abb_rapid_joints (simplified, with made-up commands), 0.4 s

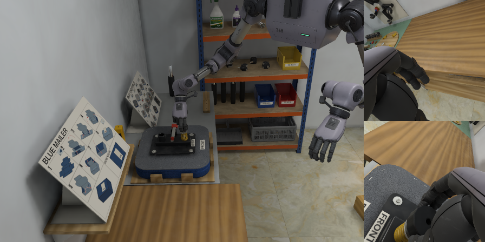R joints -8 33 87 63 -56 -55, 386 -409 202, -1 0 -100, 75 67 -1, 38, tips 15 20 124, 23 72 125, 5 74 125, -11 40 59, -27 38 54. L joints -14 25 134 16 -81 17, 389 330 417, 0 0 -100, -100 0 0, 60, tips 15 -9 125, 24 -85 126, 5 -85 125, -14 -85 122, -36 -85 110. Torso joints 728. Base. Camera 1329 711 1143, -54 -66 -52, -74 67 -7
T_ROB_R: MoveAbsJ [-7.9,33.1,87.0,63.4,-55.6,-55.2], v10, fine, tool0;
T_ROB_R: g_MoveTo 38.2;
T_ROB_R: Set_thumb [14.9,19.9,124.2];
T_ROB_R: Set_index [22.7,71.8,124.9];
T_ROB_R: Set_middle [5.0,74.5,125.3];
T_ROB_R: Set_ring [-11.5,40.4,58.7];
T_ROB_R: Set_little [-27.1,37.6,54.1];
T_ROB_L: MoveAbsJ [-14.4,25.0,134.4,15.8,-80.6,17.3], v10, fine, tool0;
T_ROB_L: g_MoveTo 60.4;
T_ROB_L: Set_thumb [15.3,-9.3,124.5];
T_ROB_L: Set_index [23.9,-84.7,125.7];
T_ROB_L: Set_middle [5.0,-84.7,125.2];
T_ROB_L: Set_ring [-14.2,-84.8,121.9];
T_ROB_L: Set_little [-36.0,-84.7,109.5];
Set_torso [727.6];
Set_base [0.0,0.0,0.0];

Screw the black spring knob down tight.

T_ROB_R: MoveAbsJ [-14.9,21.5,93.3,15.5,-41.5,9.8], v500, fine, tool0;
T_ROB_R: g_MoveTo 23.4;
T_ROB_R: Set_thumb [17.1,50.0,115.0];
T_ROB_R: Set_index [21.7,57.9,121.9];
T_ROB_R: Set_middle [5.0,57.4,119.2];
T_ROB_R: Set_ring [-11.5,41.4,56.8];
T_ROB_R: Set_little [-27.3,39.4,50.9];
T_ROB_L: MoveAbsJ [-14.2,24.6,134.3,15.6,-80.7,17.0], v10, fine, tool0;
T_ROB_L: g_MoveTo 60.0;
T_ROB_L: Set_thumb [15.3,-9.6,124.5];
T_ROB_L: Set_index [24.0,-84.5,125.7];
T_ROB_L: Set_middle [5.0,-84.6,125.2];
T_ROB_L: Set_ring [-14.1,-84.3,121.8];
T_ROB_L: Set_little [-35.9,-84.7,109.5];
Set_base [-0.2,-0.2,0.0];
